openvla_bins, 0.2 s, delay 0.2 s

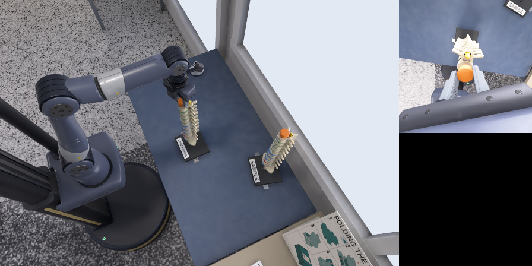R -67 -120 982, 3 42 91, 77 57 -29, 30. Base. Camera 1287, -3 -42 -91

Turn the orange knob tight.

128 129 128 131 163 202 0 128 128 128
